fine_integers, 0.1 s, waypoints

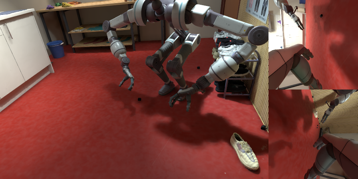R 473 -244 246, 75 0 -66, 0 100 0, 108, tips 21 -7 153, 30 122 155, 5 122 154. L 464 319 235, 77 9 -63, -12 99 0, 107, tips 21 6 153, 30 -122 155, 6 -122 154. Base. Camera 1486 891 1109, -61 -61 -51, -66 74 -11
47305,-24387,24625,61,22969,26,10850,2117,-655,15329,2983,12240,15478,545,12230,15448,46352,31944,23476,-1414,22512,615,10735,2101,575,15332,3019,-12166,15496,585,-12233,15448,0,0,0

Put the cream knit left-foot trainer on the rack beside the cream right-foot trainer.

47314,-24391,24574,-3,22919,72,10841,2120,-653,15332,2978,12235,15480,548,12251,15447,45469,37481,22516,-1576,22400,718,10735,2107,498,15334,3013,-12074,15495,589,-12249,15449,3,48,-6
